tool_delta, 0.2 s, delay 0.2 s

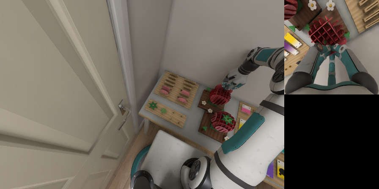R 550 657 434, -2 100 -4, 49 4 87, 10, tips 0 -10 146, 9 -2 147, 7 12 146, -7 12 146, -9 -2 147. Base. Camera 831, 0 87 50, 100 0 0

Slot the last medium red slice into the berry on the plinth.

R500499504500500500490t500497500i503502499m500498499r500498499l497502499 B500500500
